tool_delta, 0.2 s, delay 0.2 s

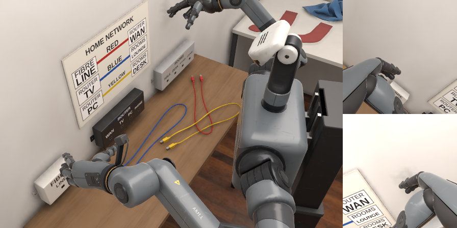R 33 707 1207, -72 53 -45, -52 2 85, 96, tips 17 -13 122, 29 106 124, 6 107 125, -13 40 67. L -199 710 562, -12 49 86, 97 -13 21, 96, tips 17 13 122, 29 -106 123, 6 -107 125, -18 -107 121. Base. Camera 1077, 0 71 71, 100 0 0

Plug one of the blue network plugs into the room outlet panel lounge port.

R503498511504503502495t500508502i499492501m500491500r500500500 L500500500 B500500500
